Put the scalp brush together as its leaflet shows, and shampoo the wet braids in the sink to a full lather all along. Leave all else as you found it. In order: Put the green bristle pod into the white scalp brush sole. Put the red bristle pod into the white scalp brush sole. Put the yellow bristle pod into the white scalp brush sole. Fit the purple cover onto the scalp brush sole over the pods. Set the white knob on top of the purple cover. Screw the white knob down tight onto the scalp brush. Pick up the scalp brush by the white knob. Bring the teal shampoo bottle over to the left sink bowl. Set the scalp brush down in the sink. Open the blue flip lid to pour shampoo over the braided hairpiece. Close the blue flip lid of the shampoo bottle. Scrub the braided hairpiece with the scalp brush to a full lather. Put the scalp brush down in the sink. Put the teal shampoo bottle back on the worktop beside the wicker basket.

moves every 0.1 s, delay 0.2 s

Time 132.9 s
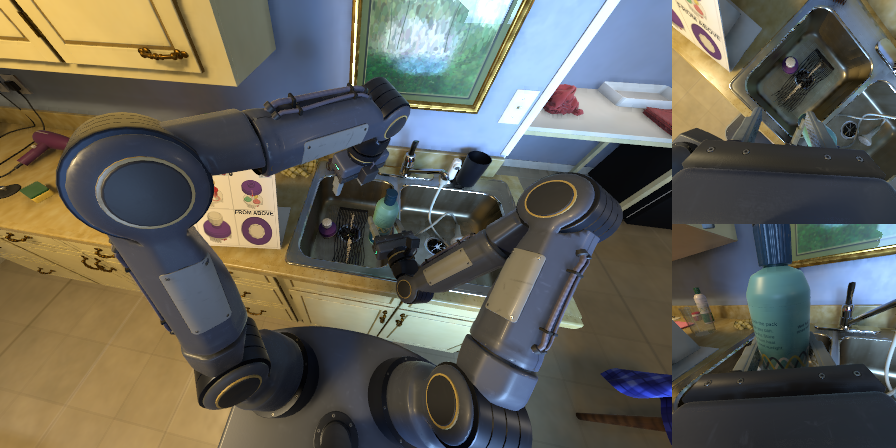C553 R537632357477501597597500523060e586564304 L507602355484595527586500552062e457533288 E510553

R519449503501504500500 L488548522501499499500
R513441505501505500500 L488549522501498499500
R509439505500505500500 L489548522500498500500
R509441506500505500500 L489548523500498500500e517516525
R508448505501504500500 L490549523
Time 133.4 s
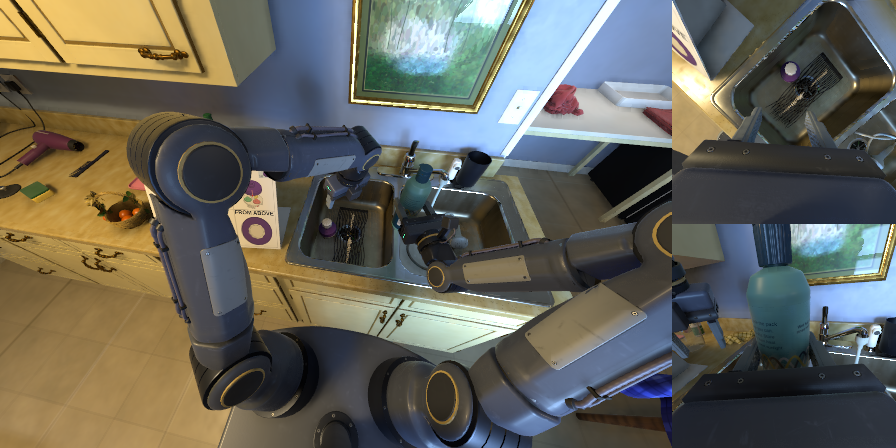C553 R550613358482500598598500518060e590544276 L503625366483595526584500554062e462538299 E510553

R506461503501503500500 L490548522501499500500
R503476501 L489549523501499500500
L490548523501499499500
L490547523
L490548523500499500500
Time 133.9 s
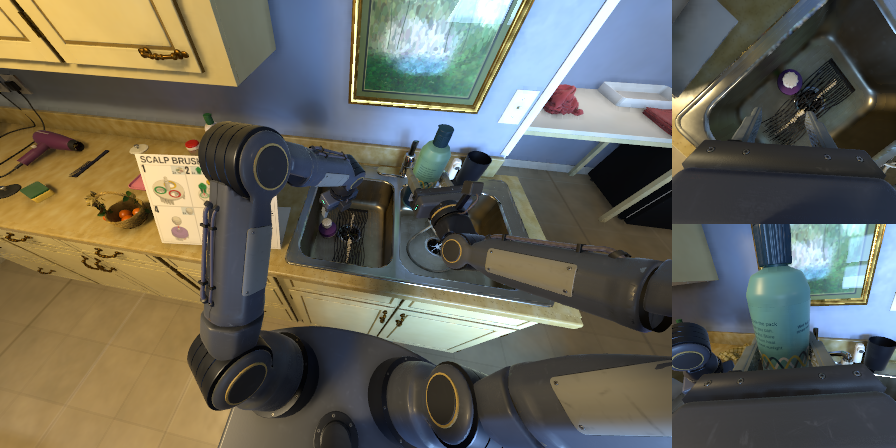C553 R554591360488501599599500512060e585535251 L497650378482595526583501556062e470548313 E510553

L490548524
L491546523
L492538519
L494529514
L497516508
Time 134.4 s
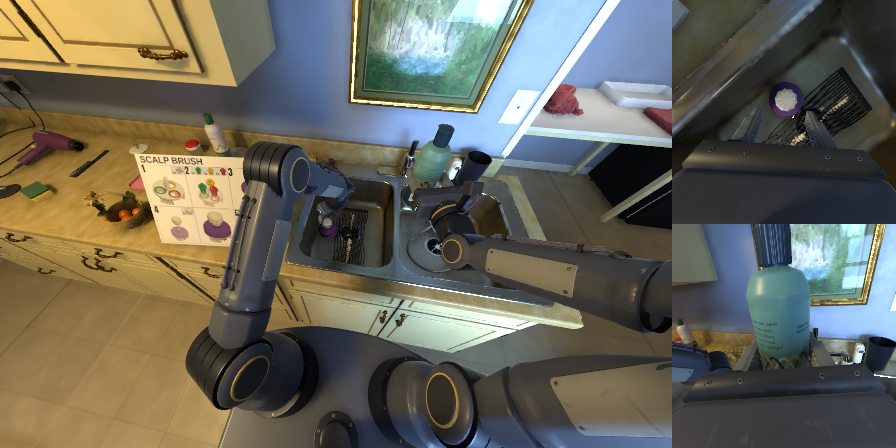C553 R554590360488500599599500512060e584535251 L492678391482595525582501557062e474564327 E510553

L498506503
hold
hold
hold
hold
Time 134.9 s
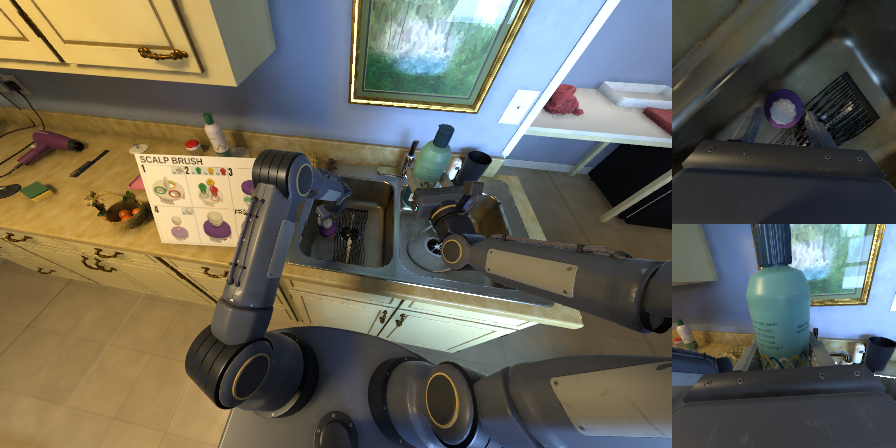C553 R554590360488500599599500512060e584535251 L491684395482595525582500557062e475571332 E510553

hold
hold
hold
hold
hold
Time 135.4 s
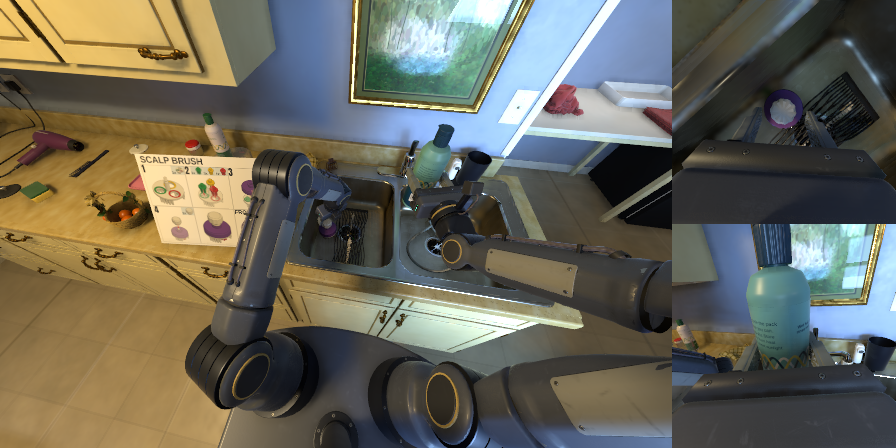C553 R554590360488500599599500512060e584535251 L491684395482595525582500557062e475571332 E510553

hold
hold
hold
hold
hold
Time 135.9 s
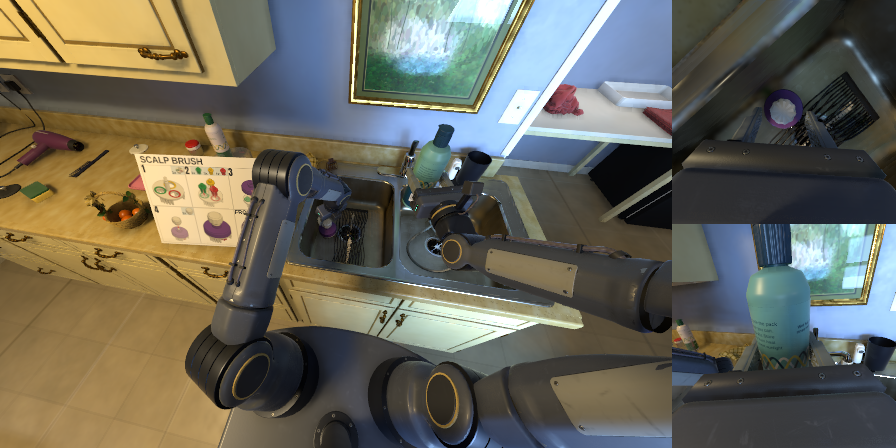C553 R554590360488500599599500512060e584535251 L491684395482595525582500557062e475571332 E510553

L499507499
L498515499
L498520499
L498517499
L499510499
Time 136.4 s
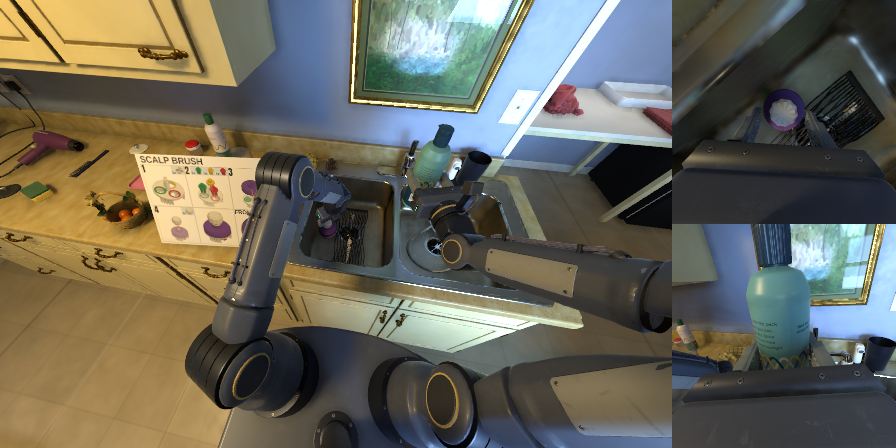C553 R554590360488500599599500512060e584535251 L491688395482595525582500557062e476573333 E510553

L499503499
hold
L499499499500500499468
hold
hold
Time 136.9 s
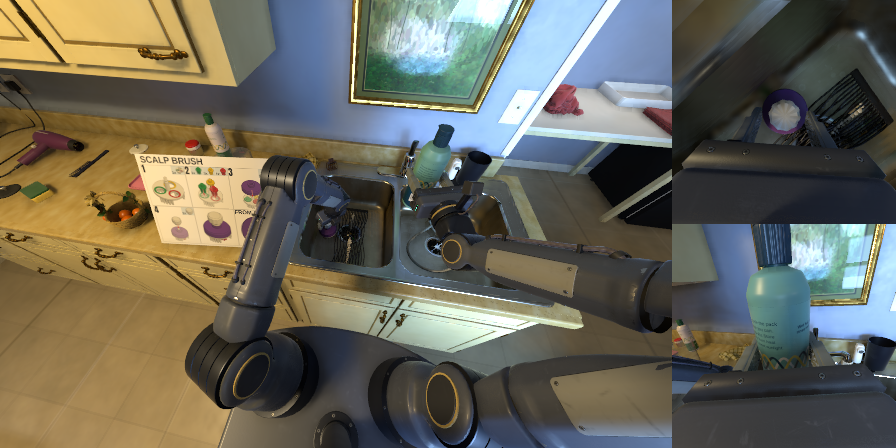C553 R554590360488500599599500512060e584535251 L491692394482595525582500557062e477577334 E510553

hold
hold
hold
hold
hold
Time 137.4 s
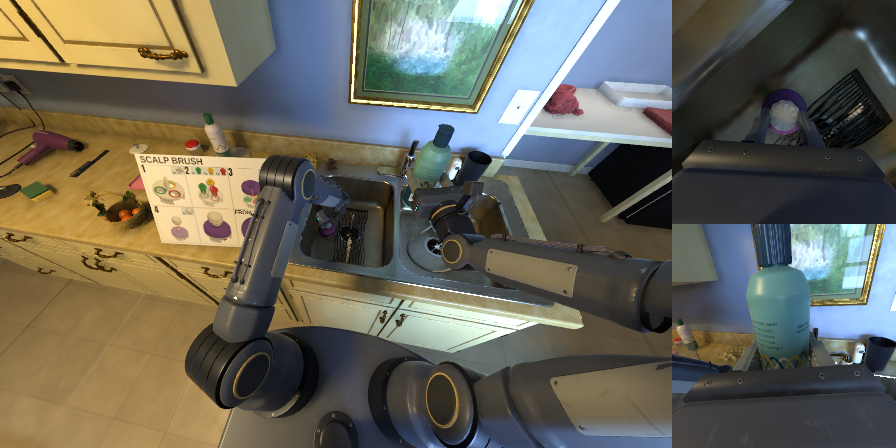C553 R554590360488500599599500512060e584535251 L490692395483595525582500557041e476576334 E510553

hold
hold
L502489500
L507480503501502500500
L520480511501510500500
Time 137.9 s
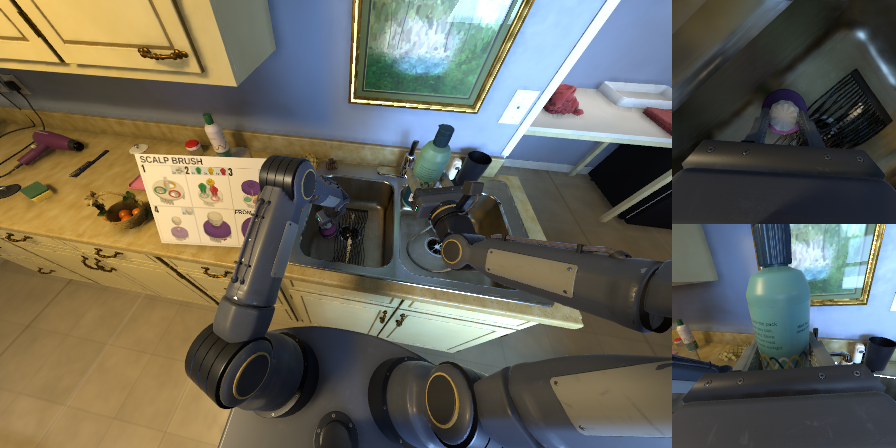C553 R554590360488500599599500512060e584535251 L490692395483595525582500557041e476576334 E510553

L532488519500518500500
L539495524500524501500
L543498525500526500500
L544499524501525499500
L543499524501525499500
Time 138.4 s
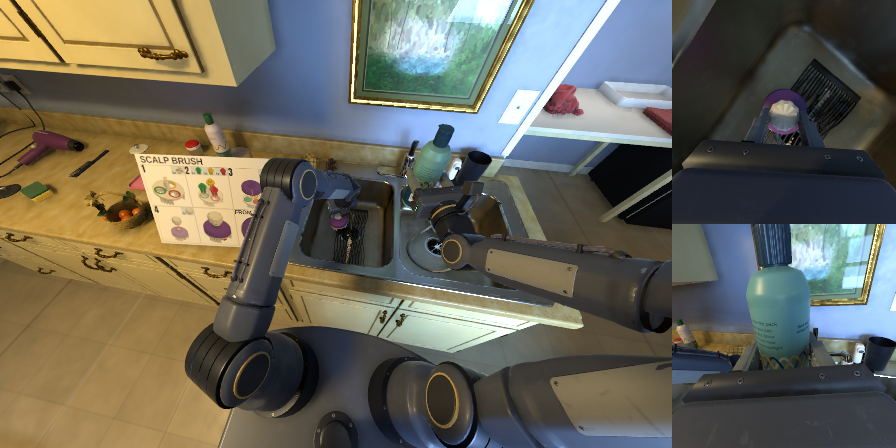C553 R554590360488500599599500512060e584535251 L505685403489595529594501533041e476578335 E510553

L539500521501523500500
L534502518500520500500
L522505512500513499500
L510508506
L503511502501501500500
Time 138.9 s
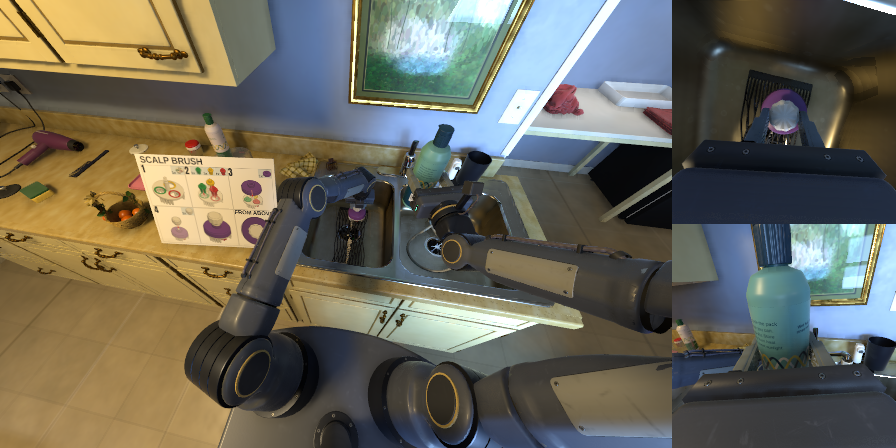C553 R554590360488500599599500512060e584535251 L525686414502595530600500494041e480594339 E510553

L502511500
L501508499
hold
hold
hold
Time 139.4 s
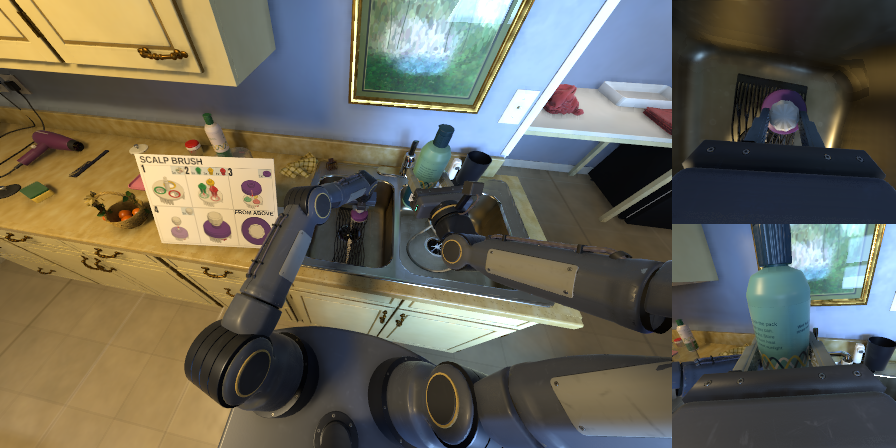C553 R554590360488500599599500512060e584535251 L527691415503595531600500491041e483601340 E510553

L498500486500501500500
L497501478
L499500495
L501500517499499499500
L500501506
